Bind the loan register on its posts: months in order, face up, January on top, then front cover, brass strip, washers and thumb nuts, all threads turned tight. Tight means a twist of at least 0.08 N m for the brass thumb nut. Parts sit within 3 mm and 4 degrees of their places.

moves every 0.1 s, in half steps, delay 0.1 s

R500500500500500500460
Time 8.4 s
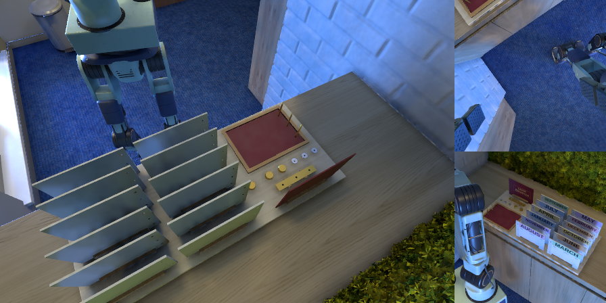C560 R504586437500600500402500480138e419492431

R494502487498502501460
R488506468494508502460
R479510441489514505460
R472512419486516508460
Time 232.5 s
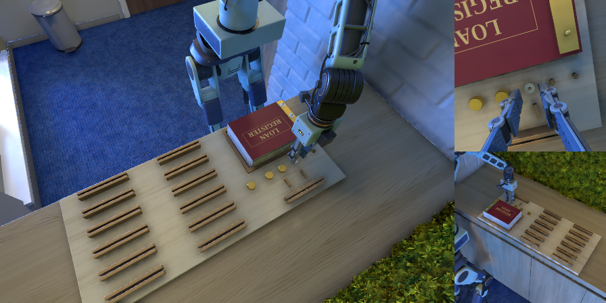C560 R561654335501600499588500548029e562531406

R500514500
R498526501
R498528501
R501524502
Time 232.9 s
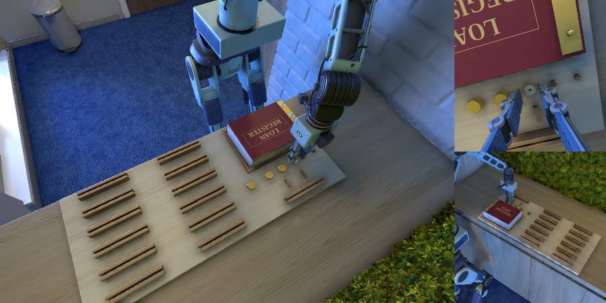C560 R561656335501600499588500548029e563532404

R501516502
hold
hold
R500498500500500500471
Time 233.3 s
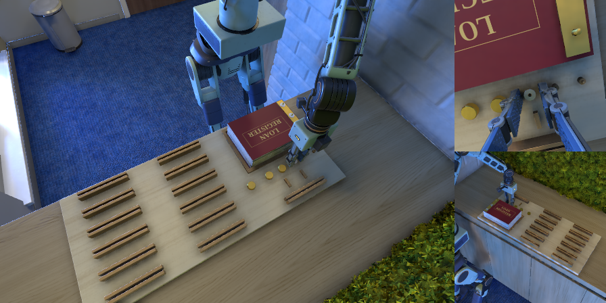C560 R561660335501600499588500548029e563534403

hold
hold
hold
hold
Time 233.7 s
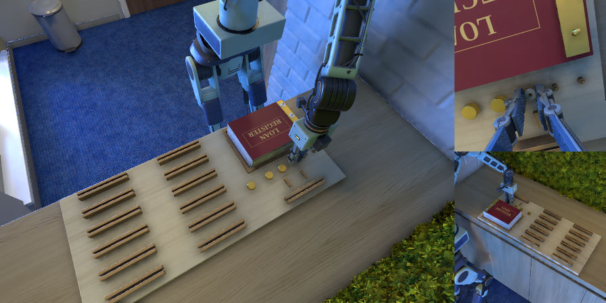C560 R561660335501600499588500548017e563534403

hold
R500498500
R500484500
R501466502
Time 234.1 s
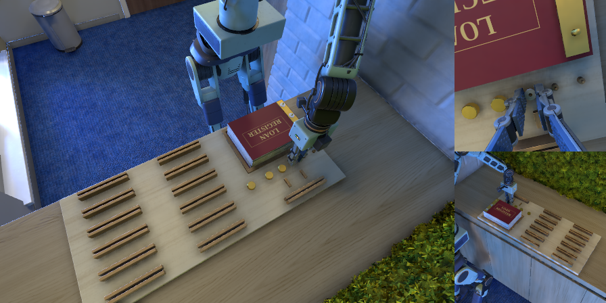C560 R561659335501600499588500548017e563534403

R501444506
R503430512
R510428528
R519438544
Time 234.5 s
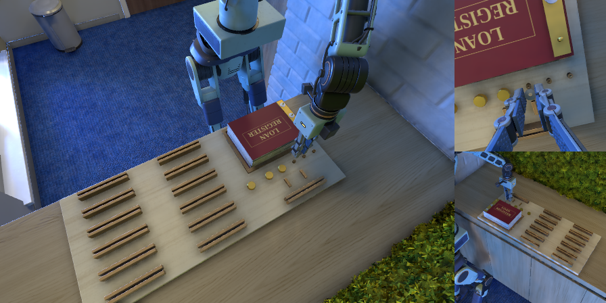C560 R561646338501600498588500548017e561527409

R524464557
R526490561
R520506546
R512510528
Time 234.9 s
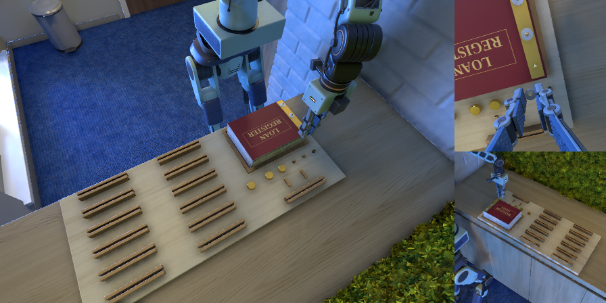C560 R566640350501600498588500548017e560519421

R506508513
R503506507
hold
hold
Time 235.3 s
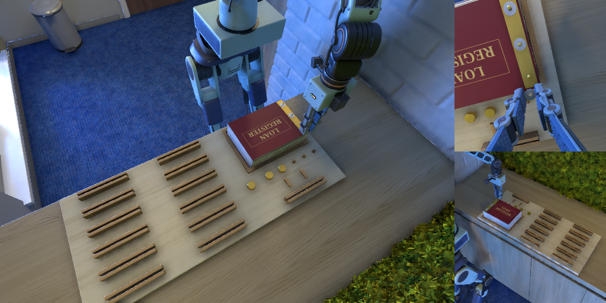C560 R567642353501600499588500548017e560519423

R500500500
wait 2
R497500512
R492502523
R489504526
R492506523
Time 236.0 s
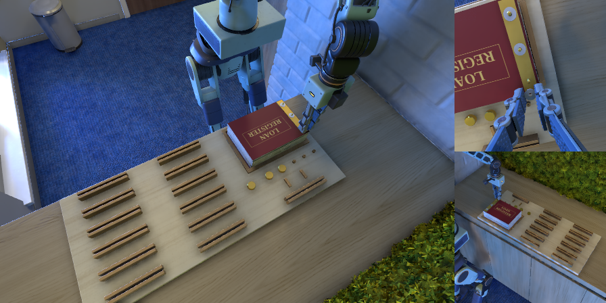C560 R566642355501600499588500548017e559518424

R496506515
R498506505
R498506501
R500506500
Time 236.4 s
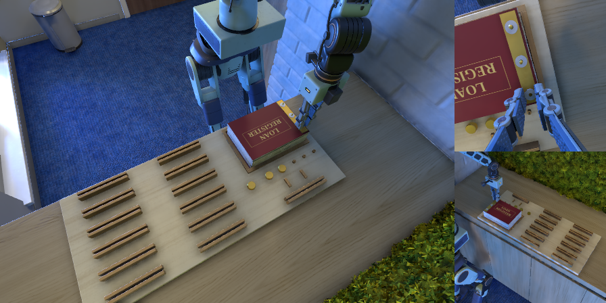C560 R565643358501600499588500548017e559516426

R500506500
R500506500
hold
hold
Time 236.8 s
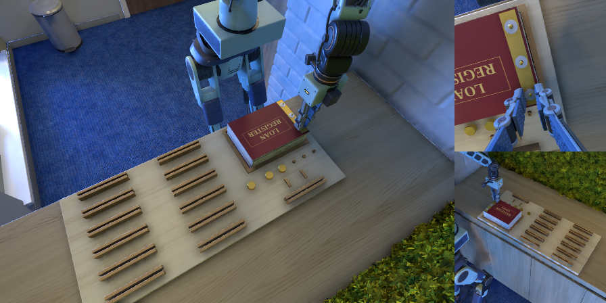C560 R565644358501600499588500548017e559517425

hold
R500502500
R500502500500500500510
R500502500500500500509
hold
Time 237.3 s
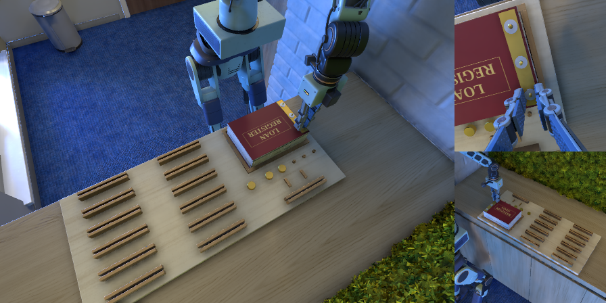C560 R565645358501600499588500548020e559517425

hold
R500498500500500500510
R496482495
R491468484
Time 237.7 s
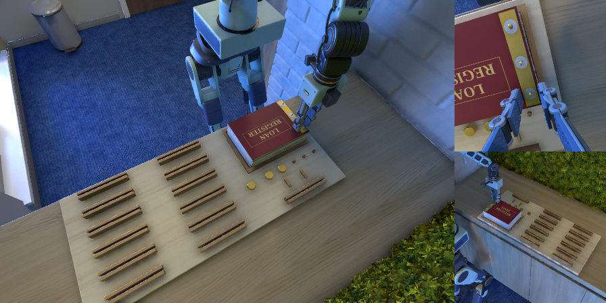C560 R565644358501600499588500548031e559517425

R477476456
R462494427
R454508409
R452516409
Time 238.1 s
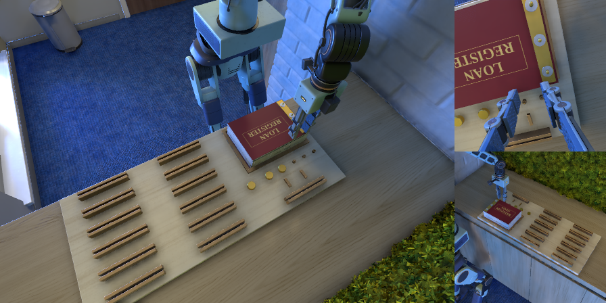C560 R559641347501600499588500548036e558518420

R461538425
R470558441
R481556460
R488538477
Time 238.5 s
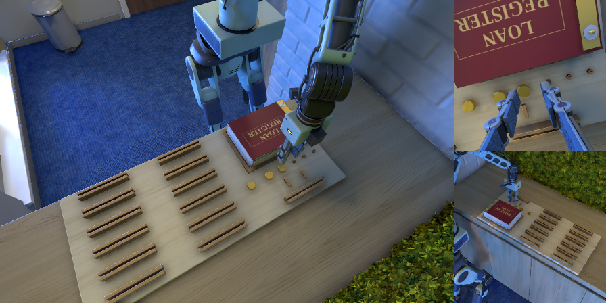C560 R551650331500600500588500548036e558529404

R496518491
R498510494
hold
hold
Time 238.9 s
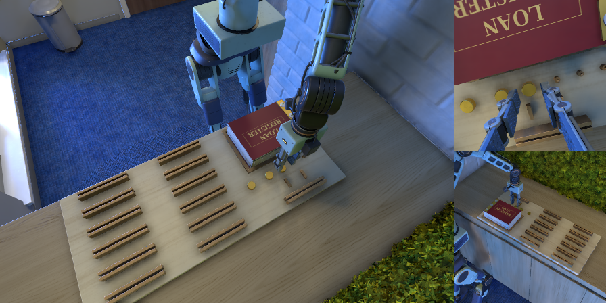C560 R550654329501600499588500548036e558533400

hold
R500512500
R498526501
R498530501
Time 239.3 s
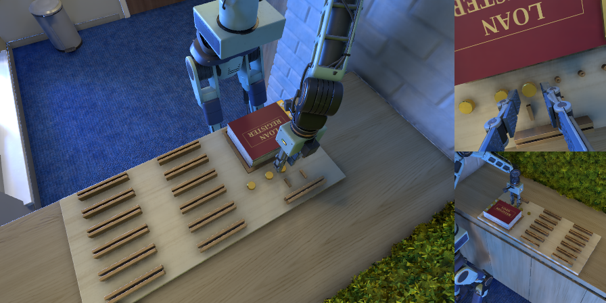C560 R550656329501600499588500548036e558533400

R500524500
R500514500
hold
hold
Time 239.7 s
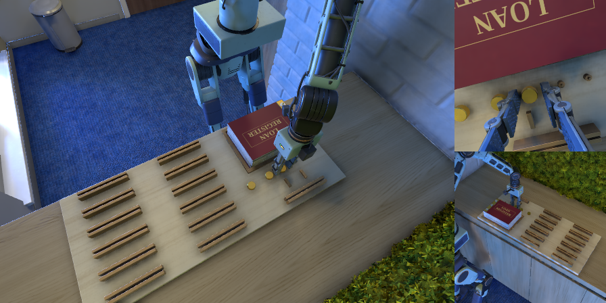C560 R550660329501600499588500548036e559536397

R500500500500500500464
hold
hold
hold
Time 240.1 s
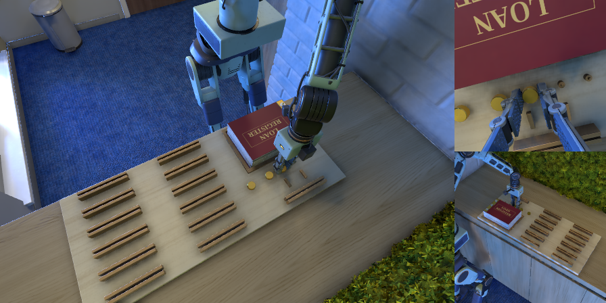C560 R550660329501600499588500548025e559536397

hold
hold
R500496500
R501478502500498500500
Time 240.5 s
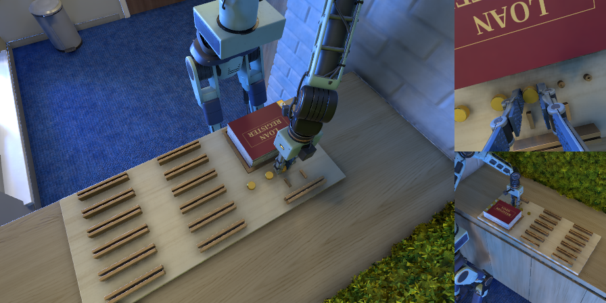C560 R550660329501600499588500548024e559536397

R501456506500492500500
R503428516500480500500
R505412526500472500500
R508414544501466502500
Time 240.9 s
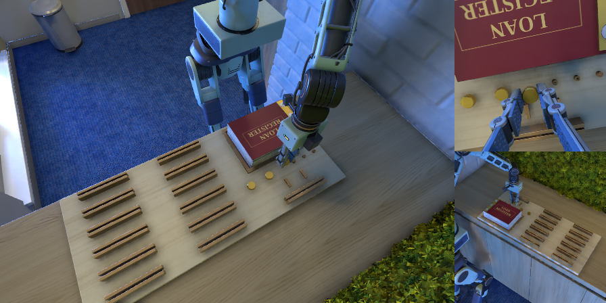C560 R551648331501600498582500557025e557530402

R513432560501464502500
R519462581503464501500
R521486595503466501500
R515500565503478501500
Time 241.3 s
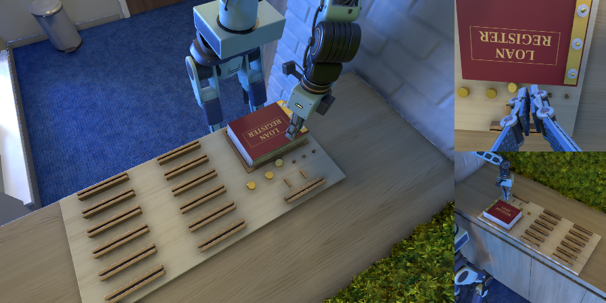C560 R553636344501600498567501575004e552517417

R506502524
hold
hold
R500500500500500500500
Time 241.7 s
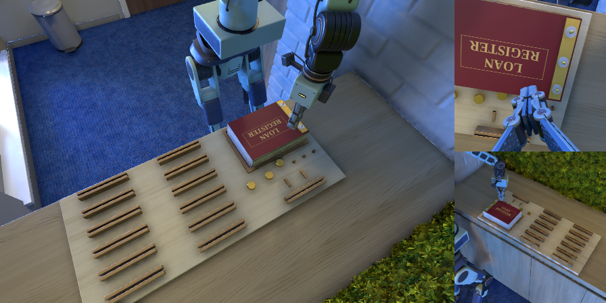C560 R555636352500600499559501581000e550513422

hold
hold
R495486489500508500536
R492474477500516500500
R488474462500524500500
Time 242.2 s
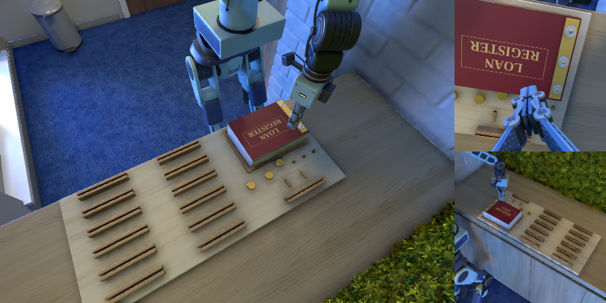C560 R555636352500600499560501580000e550513422

R483482451500530500500
R480490443500534500500
R478500444500534500500
R485532454500530500500
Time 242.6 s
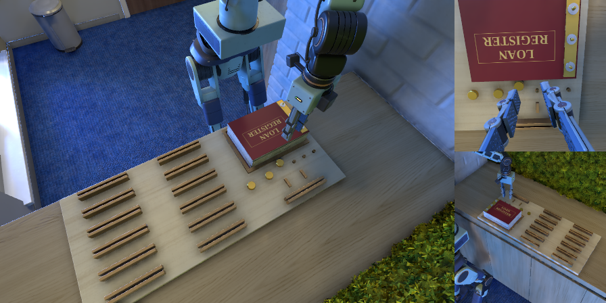C560 R551631341500600499576501564036e552517417

R490566467500522500500
R495586483499514498500
R498588494497508499500
R500568500
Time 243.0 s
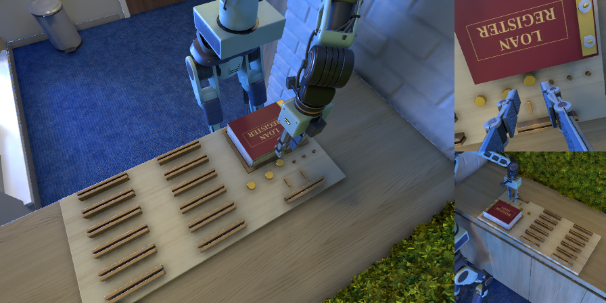C560 R549640334500600500586500551036e556525407

R501542502498502501500
R501522502
R500510500
R500504500
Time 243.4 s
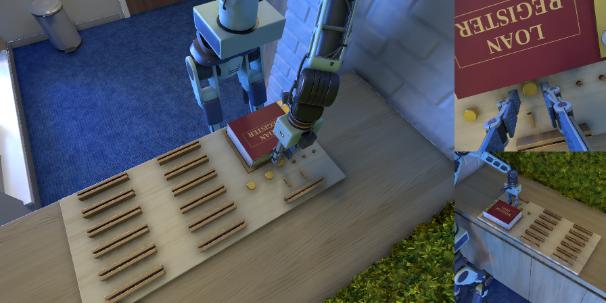C560 R549653333500600499588500548036e558530403

hold
hold
hold
R500512500
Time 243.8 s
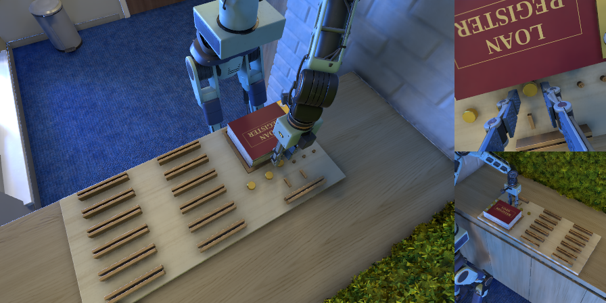C560 R549654333500600499588500548036e558530402

R500524500
R500530500
R500524500
R501512502
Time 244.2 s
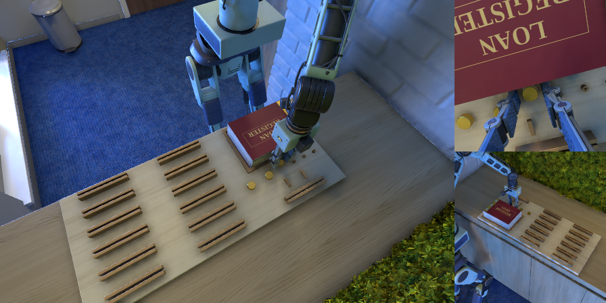C560 R549658333500600499588500548036e558532401

hold
R500500500
R499500498500500500464
hold
R500500500
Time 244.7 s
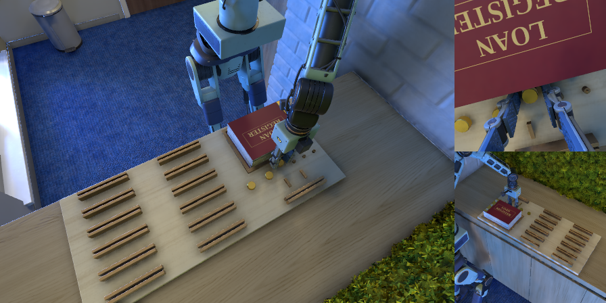C560 R549660333500600499588500548036e558533400

hold
hold
hold
R500496500
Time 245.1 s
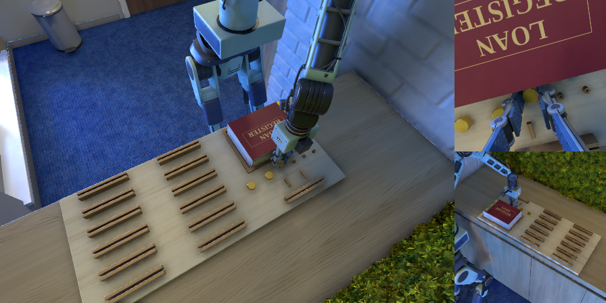C560 R549660333500600499588500548023e558533400

R501480502500498500500
R502458506500492500500
R504434514500482500500
R506416524500474500500
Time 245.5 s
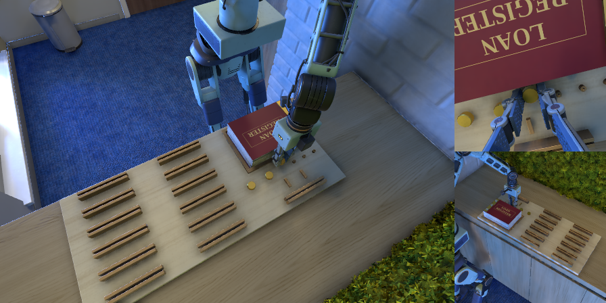C560 R549656334500600498586500550023e558530402

R509420535501468502500
R512430547501464502500
R518458568503466501500
R524482587503464501500
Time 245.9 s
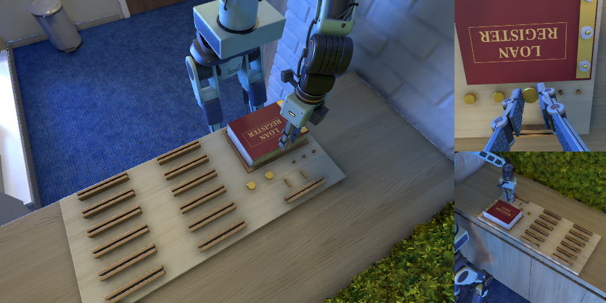C560 R551639341500600498572501569023e553519415

R526496597503464501500
R526500596501466502500
R524506592500468500500
R521510585502470499500
